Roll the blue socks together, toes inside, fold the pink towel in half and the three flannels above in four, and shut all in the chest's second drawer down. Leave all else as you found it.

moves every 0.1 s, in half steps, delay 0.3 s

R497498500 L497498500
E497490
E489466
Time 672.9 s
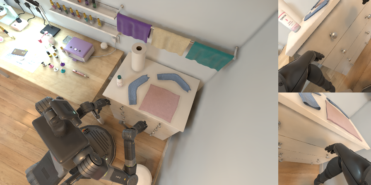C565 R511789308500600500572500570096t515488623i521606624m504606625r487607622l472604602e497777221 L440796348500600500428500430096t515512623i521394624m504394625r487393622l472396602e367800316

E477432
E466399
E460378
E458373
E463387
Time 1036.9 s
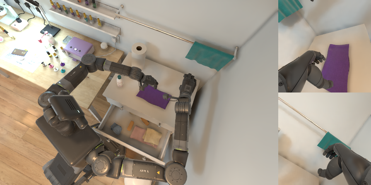C565 R578690362519575563528434569048t515515624i521579625m504578625r488579621l472581609e549680238 L530743372502600490402500480076t515498624i521408625m504408625r487407622l473410609e429698392

R510434544524506486500 L516510493503538500500
R511432547524506486500 L516516493502536501500t500502500i500498500
R511436553524506486500 L518520491500538500500
R510436554524506486500 L516524493500536500500
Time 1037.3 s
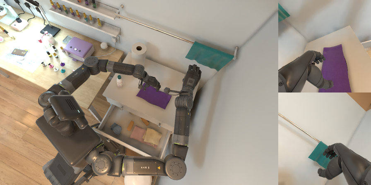C565 R581676370528561574524421556048t515515624i521579625m504578625r488579621l472581609e550683245 L534745370500600491400500506077t515499624i521408625m504407625r487406622l473409608e433701389

R507446552522504489500 L513526493500532500500
R505454545518504491500 L512522494500528500500
R504464534513504493500 L509518495500522500500
R501476524509504495500 L505512497501516498500
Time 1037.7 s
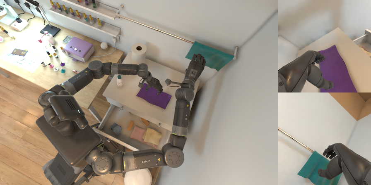C565 R584663380535546582518411542048t515515624i521579625m504578625r488579621l472581609e549689258 L538749369497600491405499531080t515501624i521406625m504406625r487405622l473407608e439705384

R498486512 L501506498
R497492503504500498500
hold
hold
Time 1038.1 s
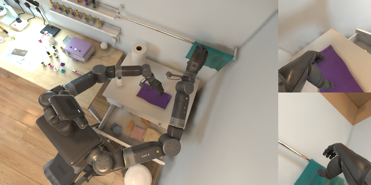C565 R586655388539536585515407533048t515515624i521579625m504578625r488579621l472581609e547692269 L540753368495600492411499546080t515501624i521406625m504406625r487405622l473407608e445706378

hold
L497508500
L497520500502498501500
L497528500500496503500
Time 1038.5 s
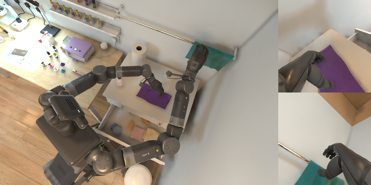C565 R586655388539534585514406531048t515515624i521579625m504578625r488579621l472581609e547693270 L540754368496600493412499547080t515501624i521406625m504406625r487405622l473407608e445707377

L497526500
L497516500500498500500
hold
hold
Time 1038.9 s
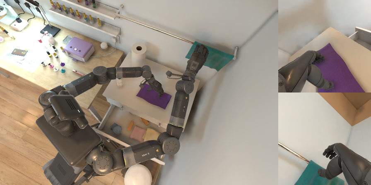C565 R586655388539534585514406531048t515515624i521579625m504578625r488579621l472581609e547693270 L540758368494600493411498545080t515501624i521406625m504406625r487405622l473407608e446708377

hold
L497500497
L497502497
L497504497
L496504499
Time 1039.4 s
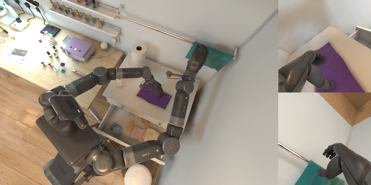C565 R586655388539534585514406531048t515515624i521579625m504578625r488579621l472581609e547693270 L541759368495600493411498545080t515501624i521406625m504406625r487405622l473407608e446709376

L496504499
L496504499
Lm500500501
L496504499r501500500
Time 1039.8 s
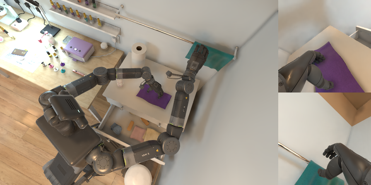C565 R586655388539534585514406531048t515515624i521579625m504578625r488579621l472581609e547693270 L541760368495600493411499545080t515501624i521406625m504406625r487405622l473407608e446710376

hold
Lt501499500
Lm500499500
L496506499
Li499500500
Lm500499501
L496504499
Lr500500499
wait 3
Li501499500r500500501
L496504499i501499501
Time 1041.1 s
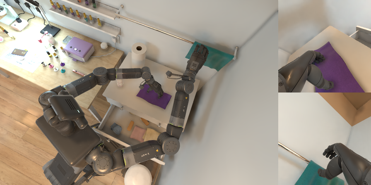C565 R586655388539534585514406531048t515515624i521579625m504578625r488579621l472581609e546693270 L541760368496600493411499545080t515501624i521406625m504406625r488405621l472407608e445710376

Lt500497500i500503500m500502500r500503501l500499500
Lt500494501i500504500m500501500r500507500l500503501
Lt500488501i500506500m500503500
Lt500483500i500508500m500505500r500505500l500503501
Lt500485499i500508500m500505500r500503500l500502501
Lt501488499i500509500m500507500r500505500l500504500
Lt500493499i500508500m500508500r500509500l500508500
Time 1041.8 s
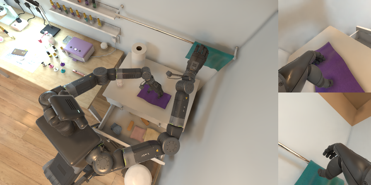C565 R586655388539534585514406531048t515515624i521579625m504578625r488579621l472581609e547693270 L541760368496600493411499545069t515493625i521410626m504408625r488411622l472410609e445710376

Lt500497499m500508500r500509500l500509500
Li500504500r500508500l499504500
Lt500503501i500502500r500503500l500502500
Lt500506501i500499500m500500501r500498500l500497500
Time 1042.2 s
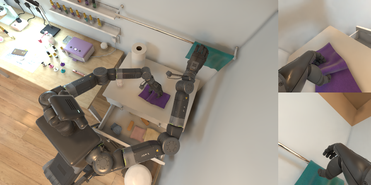C565 R586655388539534585514406531048t515515624i521579625m504578625r488579621l472581609e547693270 L541760368495600493411499545047t516479624i521419626m504416625r488418622l473417609e445710376

Lt499509501i500497500m500498501r500495500l500495500
Li500496500l500496500
Lt500506500r499496500
Lt500504500i500497500r499497500
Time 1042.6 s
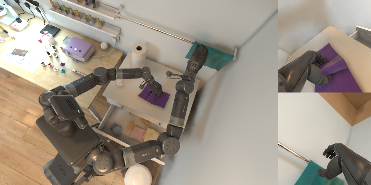C565 R586655388539534585514406531048t515515624i521579625m504578625r488579621l472581609e547693270 L541760368495600493411499545048t515483624i521421625m504419625r488421622l472418609e446710376

R497498500 L496506499t500504500
Lt500498500i500502500m500502501r500502500l500502500
L496504499t500493499i500503500m500501500r500506500l500506500
Lt501486499i500506500m500502500
Lt501481497i500509499m500504499r500505500l500504500
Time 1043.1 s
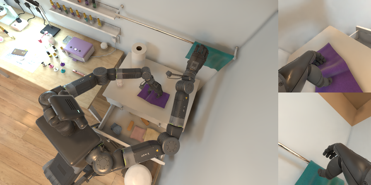C565 R586655388539534585514406531048t515515624i521579625m504578625r488579621l472581609e546693270 L541760368495600493411499545057t515490625i521418625m504418625r487417621l472415609e445710376

Lt501484498i500509499m500506500r500505500l500503500
L494504501i500508499m500506500r500506500l500505500
L494504501t500495499i500506499m500506500r500507500l500506500
Lt500498500i500505500m500505500r500506500l501506500
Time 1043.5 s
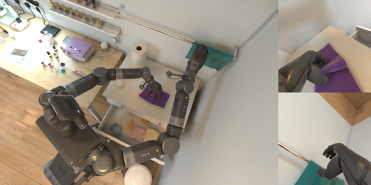C565 R586655388539534585514406531048t515515624i521579625m504578625r488579621l472581609e546693270 L541761368495600493411499545036t516474623i521425625m504422624r487423622l472422609e446710376

Lt500498500i500504500m500504500r500505500l501505500
L496506502r500504500l500504500
Lt500496499i500504499m500503500r500504500l500503500
L494504501t500493498i500506499m500504500l500503500
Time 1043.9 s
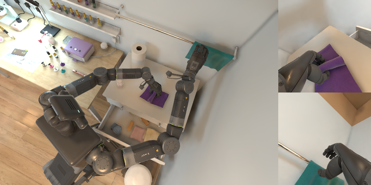C565 R586655388539534585514406531048t515515624i521579625m504578625r488579621l472581609e546693270 L541761367495600493411499545022t516468622i521432624m504429624r487431622l472429609e445710376

L494504501t500492498
Li499505499m500503500r500502500l500502500
Lt500494499i499505499m500503500r500503500l500502500
Ll500502500
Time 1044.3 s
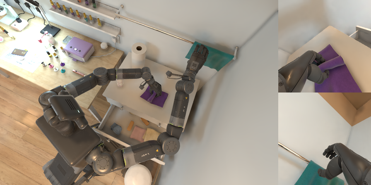C565 R586655388539534585514406531048t515515624i521579625m504578625r488579621l472581609e546693270 L541761368495600493411499545014t516464621i521436624m504433624r487435621l472433609e446710376

L494506501t500493498i500505499m500503500r500502500l500502500
Li500506499m500503500r500502500l500502500
Lt501493498m500503500r500502500
L494504501t501492498r500502500l500501500
Li500506499m500503500r500502500l500501500
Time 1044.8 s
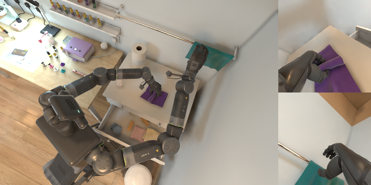C565 R586655388539534585514406531048t515515624i521579625m504578625r488579621l472581609e546693270 L541761367495600493411499545011t516462622i521438624m504436624r487438621l472437609e446710376

Li500507498r500502500l500502500
Lt500491497m500504500r500502500
Li500507498r500502500l500502500
Li500507498r500502500
Lt501490497m500503499
L496504502i500508498
L496498502m500503499
L494490501r500502500
L494482501t500489496m500504499l500501500
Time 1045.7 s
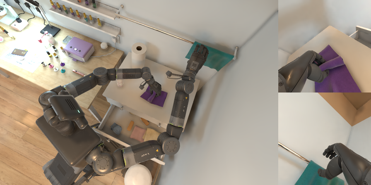C565 R586655388539534585514406531048t515515624i521579625m504578625r488579621l472581609e546693270 L541761367495600493411499545009t516462622i521439625m504438624r487441622l472440609e446710376

L494472501501500498500
L497462500
L497458500i499508498
L497456500
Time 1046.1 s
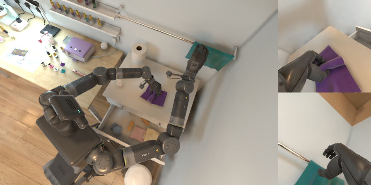C565 R586655389539534585514406531048t515515624i521579625m504578625r488579621l472581609e546693270 L540759368495600493411498545008t516462623i521439625m504439624r487442622l472441609e445710376

L496458499r500501500
L497456500501500498500t500488496i500509497l500501500
L497458500
L496458499m500504499
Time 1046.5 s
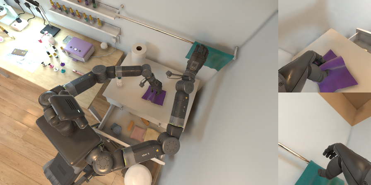C565 R586655388539534585514406531048t515515624i521579625m504578625r488579621l472581609e547693270 L540751368495600494411499545008t516462623i521439625m504439624r487443622l472441609e445706378

L496458499r500501499
L496458499503500500500
L497462500r500501500
L497464500
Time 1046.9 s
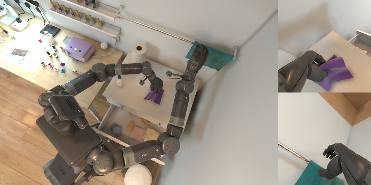C565 R586655388539534585514406531048t515515624i521579625m504578625r488579621l472581609e547693270 L540743368496600494411499545008t516462623i521439625m504440625r487443622l472442609e445703379

L497472500
L496478499
L496486499
hold
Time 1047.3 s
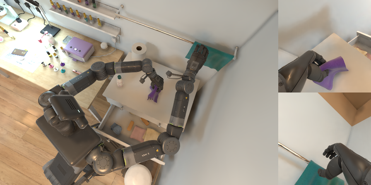C565 R586655388539534585514406531048t515515624i521579625m504578625r488579621l472581609e547693270 L540737368496600495411498545008t516462623i521439625m504440625r487444622l472442609e445699379

hold
hold
hold
hold
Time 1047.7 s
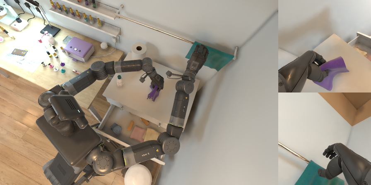C565 R586655388539534585514406531048t515515624i521579625m504578625r488579621l472581609e547693270 L540734368496600495411498545008t516462623i521439625m504440625r487444622l472442609e445698379

hold
hold
hold
hold
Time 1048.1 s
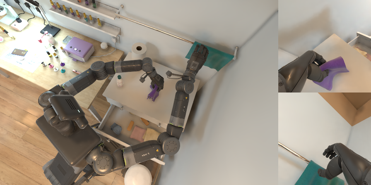C565 R586655388539534585514406531048t515515624i521579625m504578625r488579621l472581609e547693270 L540735368496600495411498545008t516462623i521439625m504440625r487444622l472442609e445698379

hold
hold
hold
L493494492501496498500e494494508
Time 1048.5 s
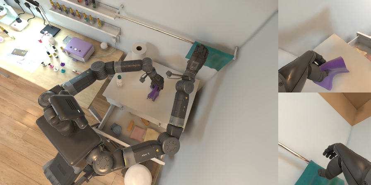C565 R586655388539534585514406531048t515515624i521579625m504578625r488579621l472581609e547693270 L540735368496600495411498545008t516462623i521439625m504440625r487444622l472442609e445698379

L491490482501490498500
L485488470501482498500
L482486462498478499500
L478486451498472499500
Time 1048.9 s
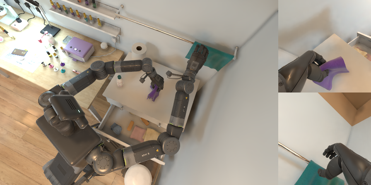C565 R586655388539534585514406531048t515515624i521579625m504578625r488579621l472581609e547693270 L540734367496600496410499543008t516462623i521439625m504440625r487444622l472442609e445697379

L474486443498468499500
L472490439501464498500
L470492435501462498500
L471494438498462499500e493476505
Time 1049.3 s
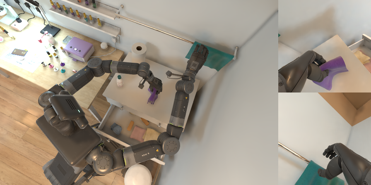C565 R586655388539534585514406531048t515515624i521579625m504578625r488579621l472581609e547693270 L537732359498600495404499528008t516462623i521439625m504440625r487444622l472442609e440696384

L469494436498464499500
L471496438498464499500
L469498434499464502500
L467504432497462503500
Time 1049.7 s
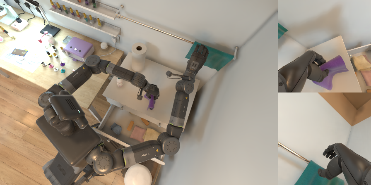C565 R586655388539534585514406531048t515515624i521579625m504578625r488579621l472581609e547693270 L532731347500600495400500503008t516462623i521440625m504440625r487444622l472442609e437693386

L466510431497462503500
L465516428497464503500
L465522425497464503500
L467530430497464503500e541504456
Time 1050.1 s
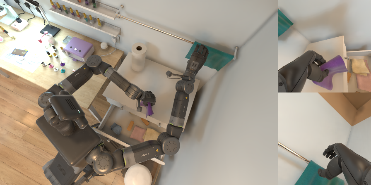C565 R586655388539534585514406531048t515515624i521579625m504578625r488579621l472581609e547693270 L526732334501600494402500479008t515462623i521440625m504440625r487444622l472442609e440689384

L469534434497464503500e542508452
L469538439497462503500e540514450
L472542446497464503500
L478548457496468505500
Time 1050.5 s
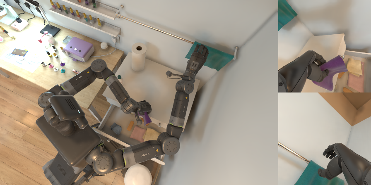C565 R586655388539534585514406531048t515515624i521579625m504578625r488579621l472581609e547693270 L520737320501600493410497456008t515462623i521440625m504440625r487444622l472442609e447690377

L482556465493474505500
L484568472492476507500
L486582476492478507500e511568470
L488592477494478508500e502600466
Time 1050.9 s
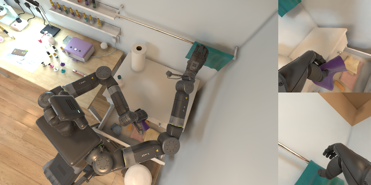C565 R586655388539534585514406531048t515515624i521579625m504578625r488579621l472581609e546693270 L516746310500600491423494436008t515462623i521440625m504440625r487444622l472442609e455694368

L489596478494478508500t502487496e493614464
L488594480492478507500e485610462
L488592480493482505500l500501500e482594465
L488590480493488505500i499509498m501504499r500501500e476588466
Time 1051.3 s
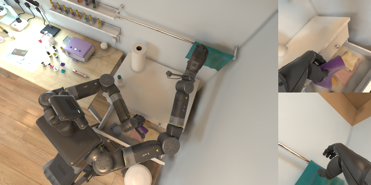C565 R586655388539534585514406531048t515515624i521579625m504578625r488579621l472581609e546693270 L513763305497599485434487426008t514462623i521440625m504440625r487444622l472442609e457707362

L489588478491492505500e469590465
L489586481491494505500i499509497m500505498r500502499e463588463
L489586481491494505500t503485495i500509497l501501500e460582460
L488586483491494505500e468564464
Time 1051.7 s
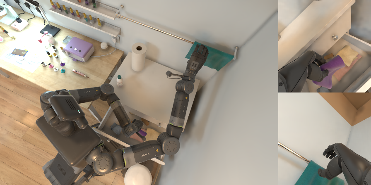C565 R586655388539534585514406531048t515515624i521579625m504578625r488579621l472581609e546693270 L511781301494598480443481420008t514462623i521440625m504440625r487444622l472443609e453727355

L490584484492496504500e469552465
L493576487493496505500i499509497m500505499e471546466
L492562488495496503500r500502500
L495546491495496503500l500501500
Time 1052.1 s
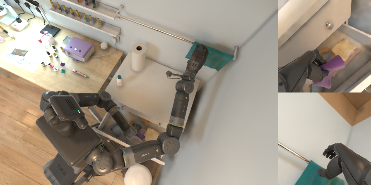C565 R586655388539534585514406531048t515515624i521579625m504578625r488579621l472581609e546693270 L510798297491596473447473419007t514463624i522441625m504440625r487445621l473444609e446743347

L495532493i499510497
L497516497m501505498
Lt503484494
L499498502
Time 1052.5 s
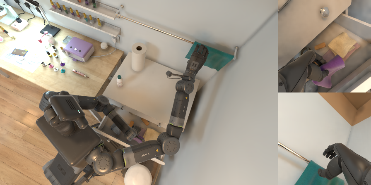C565 R586655388539534585514406531048t515515624i521579625m504578625r488579621l472581609e546693271 L509810294489595470450468419007t514463624i521441625m504441625r487446622l473444609e442750342

hold
hold
hold
hold
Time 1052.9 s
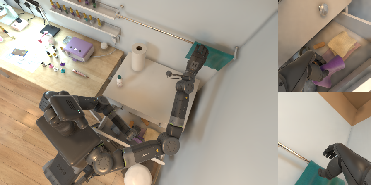C565 R586655388539534585514406531048t515515624i521579625m504578625r488579621l472581609e546693271 L509812294489595469450468419007t514463624i521442625m504441625r487446622l473445609e441751341

hold
hold
hold
hold
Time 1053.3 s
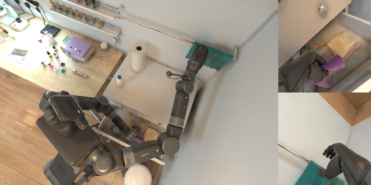C565 R586655388539534585514406531048t515515624i521579625m504578625r488579621l472581609e546693271 L509812294489595469450468419007t514463624i521442625m504441625r487446622l473445609e441751341

hold
L496502502498500499500
L493508502497502497500
L491514505497504497500
L491518508497506497500e481514505
L496524512497504497500e477520497
L500526513498504496500
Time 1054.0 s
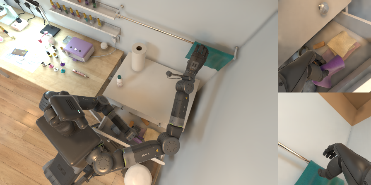C565 R586655388539534585514406531048t515515624i521579625m504578625r488579621l472581609e546693271 L508813294490594468449468420007t514463624i521442625m504441625r487446622l473445609e441751342

L506526518501502496500
L510524523
L513522526503500497500
L514522527504500498500
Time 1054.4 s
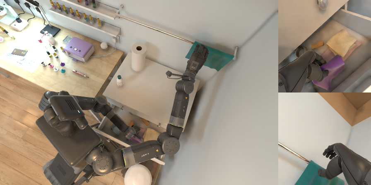C565 R586655388539534585514406531048t515515624i521579625m504578625r488579621l472581609e546693271 L508818297491594467446468422007t514463624i521442625m504441625r487446622l473445609e437754342

L514522527505500497500
L514522524507500495500
L512522523508500493500
L509524520511500493500
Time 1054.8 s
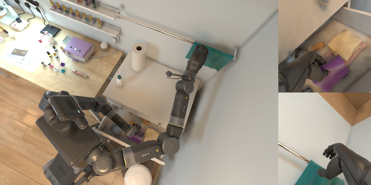C565 R586655388539534585514406531048t515515624i521579625m504578625r488579621l472581609e546693271 L511823302492595469446470422007t514463624i521441626m504441625r487446622l473445609e437754342

L509524520512498492500
L511524519513498490500
L509520518510500490500
L507516513509500492500
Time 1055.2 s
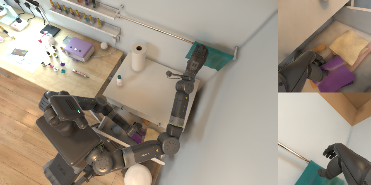C565 R586655388539534585514406531048t515515624i521579625m504578625r488579621l472581609e546693271 L513829306495597475444477420007t514463624i521441626m504441625r487446622l473445609e437754341

L504512511507500495500
L504508508505500497500
hold
L499500502
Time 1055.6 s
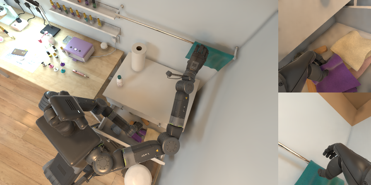C565 R586655388539534585514406531048t515515624i521579625m504578625r488579621l472581609e546693270 L516833310501598482444485419007t514462624i521441626m504441625r487446622l473445609e437755338

hold
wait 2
L499500504501502496500
L499502507502504494500
L501502511505502494500t502491497i500506498m500502499r500498500l499497500e490508500
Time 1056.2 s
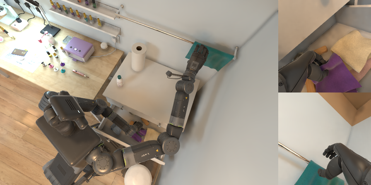C565 R586655388539534585514406531048t515515624i521579625m504578625r488579621l472581609e546693271 L516834311502599483444487418007t514462623i521441626m504441626r487446622l473445609e437755337

L504498514508500493500t501498499i500503498m500501499r501495500l500495500e491508492
L503496515509500492500t501510501i500494500m500493500r501493499l499488500e491508492
L503496515509500492500t500505501i500499500m500499500r500495500l500494500e494506495
L502496510508500493500t500510501i500494500m500494500r500491500l500492500e497504495
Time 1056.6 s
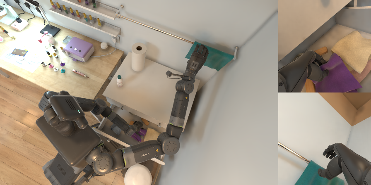C565 R586655388539534585514406531048t515515624i521579625m504578625r488579621l472581609e546693271 L517834312505599485442491419008t515462623i521440626m504440626r487445622l472443609e436756338

L501492508509500495500t500505500i500498499m500499499r500495500l501498500e498504496
L502482504509500495500t500510500i500493500m500493500r500492500l500493500e496504499
L497472500508500493500t500511500i500490500m500490500r500490500l500489500e490506502
L497460497508500493500t500514500i500485500m500486500r500489500l500485500e486508504
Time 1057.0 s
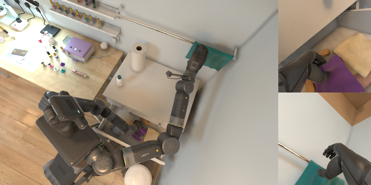C565 R586655388539534585514406531048t515515624i521579625m504578625r488579621l472581609e546693271 L518834315509599491442498419022t515472625i521435626m504435626r487435622l472433609e435757337

L494452495508500493500t500512500i500486500m500486500r500488500l501487500
L489446488r500490500
L484440482l500496500
L476436473499500502500
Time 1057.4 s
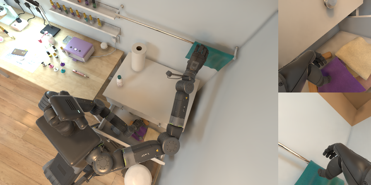C565 R586655388539534585514406531048t515515624i521579625m504578625r488579621l472581609e546693270 L518828315513599497442505419049t515486625i521422625m504422625r487423622l472419610e433758338

L465438467495500503500
L459444462492500507500
L462452464492500507500e493502505
L475470477
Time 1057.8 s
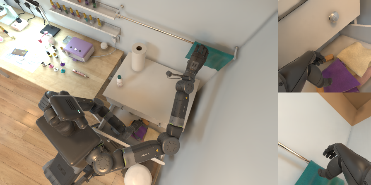C565 R586655388539534585514406531048t515515624i521579625m504578625r488579621l472581609e546693271 L515817311514599498442506419061t515491625i521416626m504416626r487415622l472413610e431759340

hold
L496496499499500502500
hold
hold
